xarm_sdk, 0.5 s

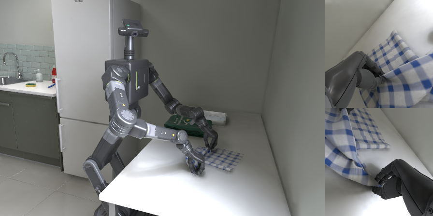R 472 -201 815, -1 0 -100, 91 41 -1, 7, tips 15 33 125, 21 56 126, 4 53 126, -13 54 122, -28 54 110. L 515 37 852, 3 -1 -100, -96 26 -3, 0, tips 14 -36 126, 21 -50 125, 3 -51 126, -12 -47 121, -28 -49 109. Base. Camera 629 -1311 1450, -29 92 -26, 95 31 4
right.set_servo_cartesian([472.4, -200.6, 815.5, -179.7, -0.4, 114.0])
right.set_gripper_position(60)
right.move_thumb(14.8, 32.8, 125.5)
right.move_index(21.1, 55.6, 125.9)
right.move_middle(3.8, 53.5, 125.6)
right.move_ring(-12.9, 53.8, 121.8)
right.move_little(-27.7, 54.5, 109.6)
left.set_servo_cartesian([515.2, 36.6, 852.5, -178.2, 0.1, -105.2])
left.set_gripper_position(0)
left.move_thumb(14.3, -36.4, 125.6)
left.move_index(21.4, -49.6, 125.4)
left.move_middle(3.2, -51.0, 126.3)
left.move_ring(-12.4, -47.3, 121.5)
left.move_little(-27.6, -49.0, 109.1)
base.move(0.0, 0.0, 0.0)

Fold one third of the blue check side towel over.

right.set_servo_cartesian([472.4, -201.2, 812.5, -179.7, -0.3, 113.9])
right.set_gripper_position(0)
right.move_thumb(15.7, 48.9, 121.4)
right.move_index(20.6, 43.9, 123.4)
right.move_middle(4.4, 45.0, 123.8)
right.move_ring(-12.9, 47.0, 121.8)
right.move_little(-28.0, 49.4, 109.6)
left.set_servo_cartesian([515.5, 36.5, 852.3, -178.2, 0.1, -105.1])
left.move_thumb(17.2, -59.7, 116.8)
left.move_index(19.8, -38.4, 120.9)
left.move_middle(4.1, -44.6, 123.1)
left.move_ring(-12.3, -47.4, 121.1)
left.move_little(-27.7, -49.7, 109.1)
base.move(0.0, -0.1, 0.0)
